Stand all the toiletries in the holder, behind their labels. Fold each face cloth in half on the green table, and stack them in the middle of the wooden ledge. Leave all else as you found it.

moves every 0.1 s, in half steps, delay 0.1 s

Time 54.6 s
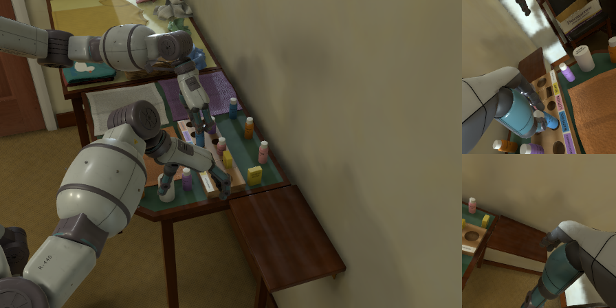C542 R485724463499600500600501504119t521486652i530630654m506630655e422682352 L483754559512599501448505586014t521461654i529426654m505426655e365728621

L500506500
L500510500
L500512498
L500514500
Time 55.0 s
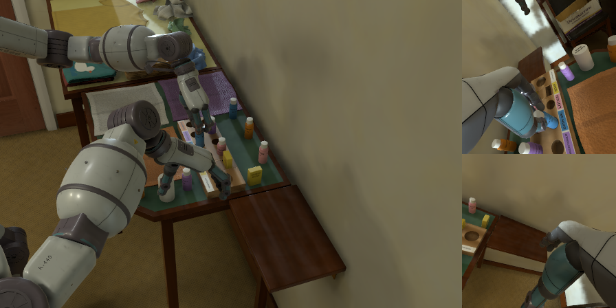C542 R485724463499600500600501504119t521486652i530630654m506630655e422682352 L483755559512599501448505586014t521461654i529426654m505426655e365728621

L500516500
L500516500
L500514500
L500512500
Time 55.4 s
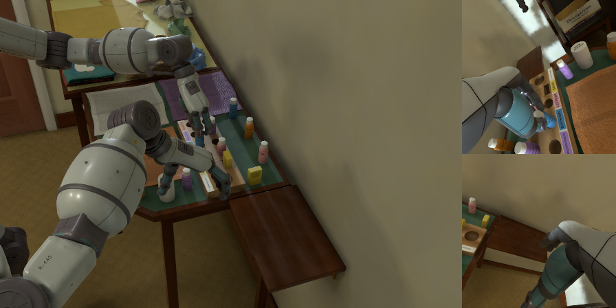C542 R485724463499600500600501504119t521486652i530630654m506630655e422682352 L483759559512599501448505586014t521461654i529426654m505426655e364729621

L500508500
L500506500
hold
hold
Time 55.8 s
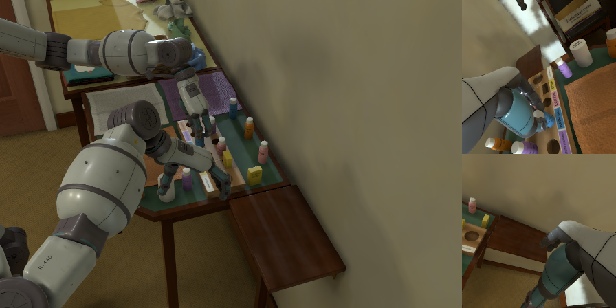C542 R485724463499600500600501504119t521486652i530630654m506630655e422682352 L483760559512599501448505586014t521461654i529426654m505426655e364730620

hold
Lt500499500
Lt500501500
Li500499500m500499500
hold
Lt500501500i500498500m500498500
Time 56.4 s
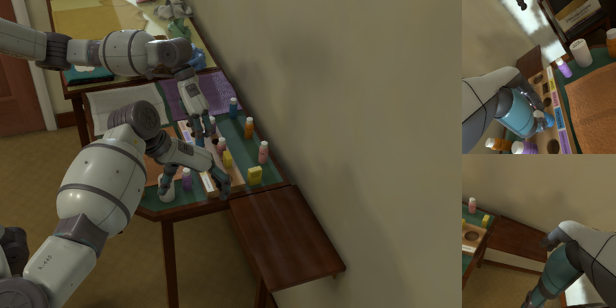C542 R485724463499600500600501504119t521486652i530630654m506630655e422682352 L483760559512599501448505586015t521461654i529426654m505426655e364730620

Lt500502500i500498500m500498500
Lt500505500i500495500m500494500
Lt500507500i500492500m500492500
hold
